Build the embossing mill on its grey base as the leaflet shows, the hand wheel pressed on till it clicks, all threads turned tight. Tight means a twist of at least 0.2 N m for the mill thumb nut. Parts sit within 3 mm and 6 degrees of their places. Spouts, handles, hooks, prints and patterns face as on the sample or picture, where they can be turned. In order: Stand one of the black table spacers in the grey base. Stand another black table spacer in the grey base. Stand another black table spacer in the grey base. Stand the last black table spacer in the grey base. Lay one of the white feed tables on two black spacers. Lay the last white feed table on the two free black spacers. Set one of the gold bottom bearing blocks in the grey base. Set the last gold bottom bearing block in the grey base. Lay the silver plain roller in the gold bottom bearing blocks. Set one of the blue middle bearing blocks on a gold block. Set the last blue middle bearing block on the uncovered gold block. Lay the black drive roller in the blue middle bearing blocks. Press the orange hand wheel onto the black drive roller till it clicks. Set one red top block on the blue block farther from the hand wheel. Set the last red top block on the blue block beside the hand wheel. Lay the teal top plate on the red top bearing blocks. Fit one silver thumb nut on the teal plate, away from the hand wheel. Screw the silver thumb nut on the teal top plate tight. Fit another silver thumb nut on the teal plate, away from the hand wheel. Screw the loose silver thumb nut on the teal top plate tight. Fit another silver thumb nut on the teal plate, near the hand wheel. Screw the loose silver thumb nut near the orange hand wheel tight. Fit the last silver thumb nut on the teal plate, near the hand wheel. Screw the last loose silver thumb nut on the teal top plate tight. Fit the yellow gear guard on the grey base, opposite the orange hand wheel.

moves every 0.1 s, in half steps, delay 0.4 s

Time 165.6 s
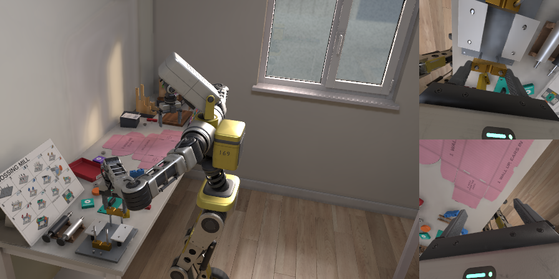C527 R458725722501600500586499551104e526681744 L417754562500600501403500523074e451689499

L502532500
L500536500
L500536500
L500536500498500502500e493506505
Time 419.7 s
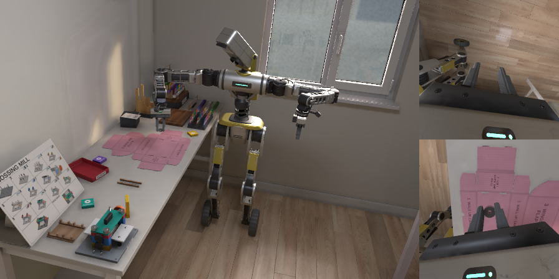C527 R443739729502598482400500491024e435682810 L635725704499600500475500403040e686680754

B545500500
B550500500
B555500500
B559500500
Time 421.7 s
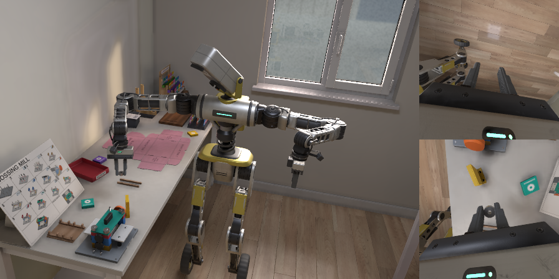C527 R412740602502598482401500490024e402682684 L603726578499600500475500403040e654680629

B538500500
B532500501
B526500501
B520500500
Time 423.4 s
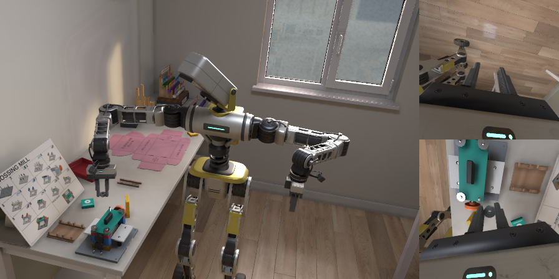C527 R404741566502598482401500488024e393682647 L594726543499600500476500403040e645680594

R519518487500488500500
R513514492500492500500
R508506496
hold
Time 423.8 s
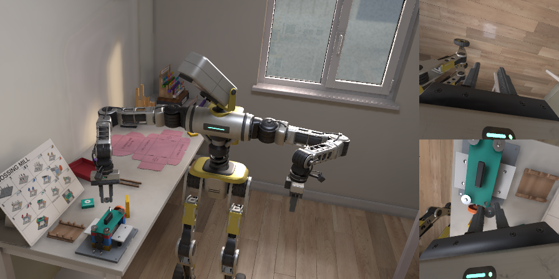C527 R409746563504598483403500476024e394684643 L594726543499600500476500403040e645680594

hold
hold
hold
hold
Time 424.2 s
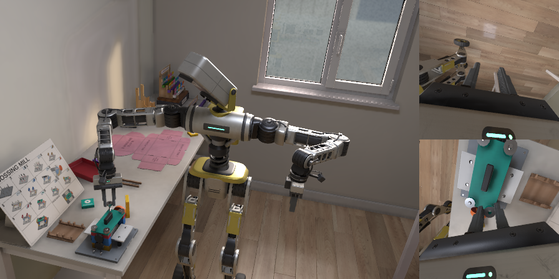C527 R411748561505598483404500473024e394685641 L594726543499600500476500403040e645680594

hold
R499504502500498500500
R498508503
R496512505
R498514503
R500514500499500502500
R500512500
hold
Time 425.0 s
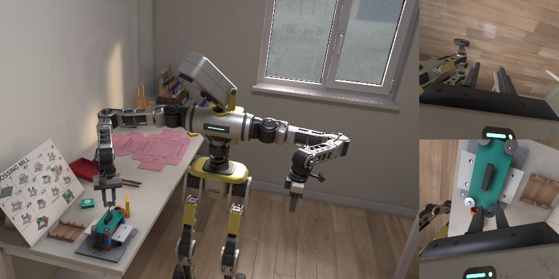C527 R411749562505598483404500472024e394685642 L594726543499600500476500403040e645680594

hold
R500500500
hold
hold
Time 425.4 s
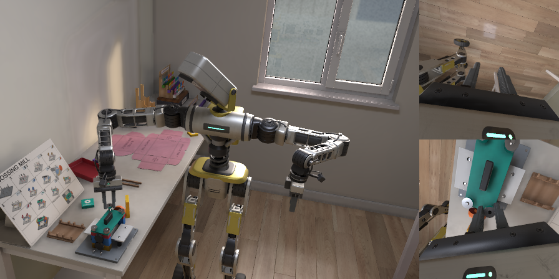C527 R411752562505598482404499472023e394686642 L594726543499600500476500403040e645680594

R500504500
R500508500
R500510500501500498500
R502510501501500498513
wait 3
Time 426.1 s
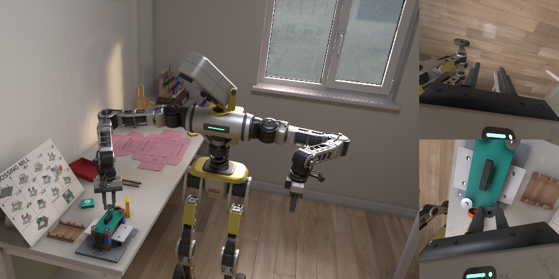C527 R411753562505598483404500472023e394686641 L594726543499600500476500403040e645680594

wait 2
R500500500504500501500
R499500502509502504500
R499500502515500506500
R498500503520500507500
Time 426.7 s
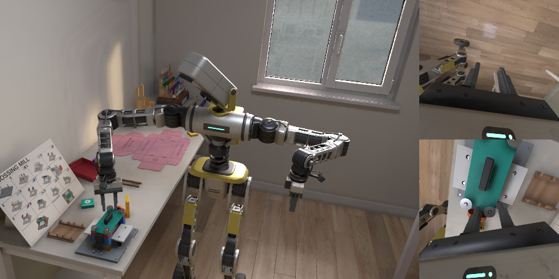C527 R411754562505598483404500472036e394687641 L594726543499600500476500403040e645680594

R499500502518500506500
R499500502512500504500
R499500502506500502500
hold
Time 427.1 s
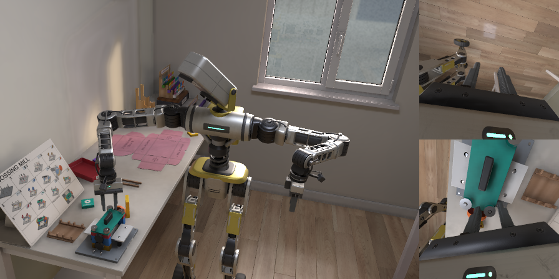C527 R411754563502600492404500472036e395687636 L594726543499600500476500403040e645680594

hold
R500502500500478500500
R500502500500458500477
R500500500500468500500
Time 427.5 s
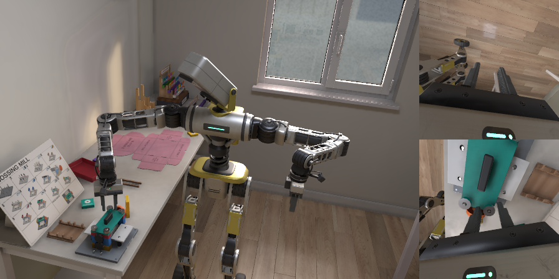C527 R410754563500600500404500472036e395688633 L594726543499600500476500403040e645680594

hold
hold
hold
hold
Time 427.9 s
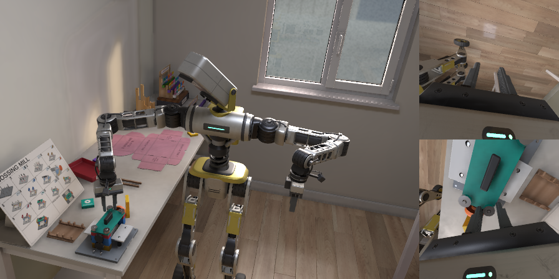C527 R411754563500600500411500455023e395688633 L594726543499600500476500403040e645680594

hold
Re500508503
Re502520504
Re503526502
Re504528505
Re505528504
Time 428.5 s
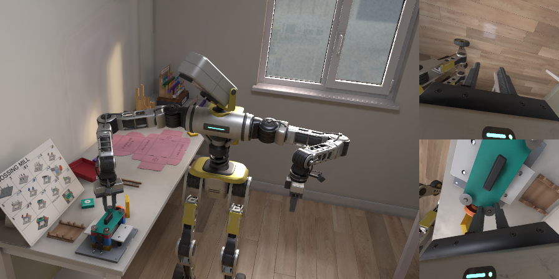C527 R411754563500600500411500454023e395688633 L594726543499600500476500403040e645680594

Re506528502
Re506528502
R498500499500502500500
R497500500500514500500e503512502
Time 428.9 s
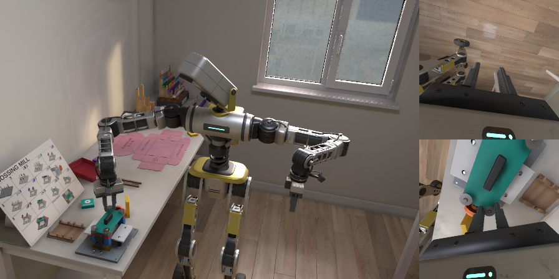C527 R411754563500600500411500454023e396693634 L594726543499600500476500403040e645680594

R497502500500522500500
R497504500500526500500
R497504500502542501500
R497504500502572501500e500498497
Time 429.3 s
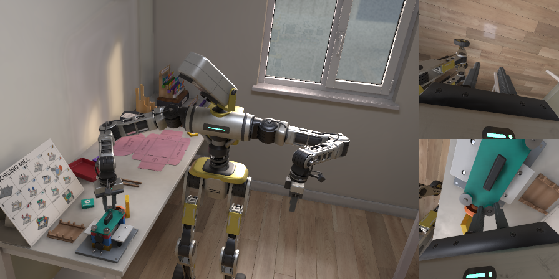C527 R411754563500600500409500458023e397699634 L594725543499600500476500403040e645680594

R497504500500594500500
R497504500500602500500
R500504500500602500500
R500504500500604500500
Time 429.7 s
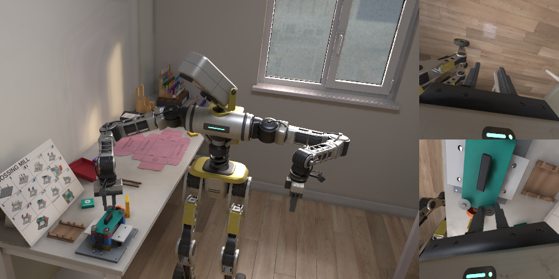C527 R410754563500600500400500491023e397699634 L594726543499600500475500403040e645680594

R500504500500604500500
R501504498500602500500
R501504498500602500500e500500500
R501504498500604500500
